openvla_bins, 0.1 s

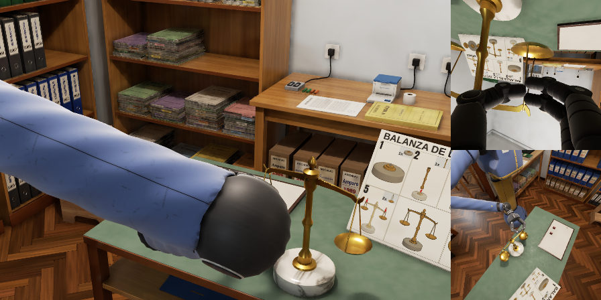R 88 93 1243, 77 3 64, -62 -26 74, 0, tips 0 -11 159, 15 8 160, -15 8 160. Base. Camera 1670, 0 -91 -41

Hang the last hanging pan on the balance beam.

128 128 128 128 128 128 3 128 127 128 128 129 128 128 129 128 128 128 128
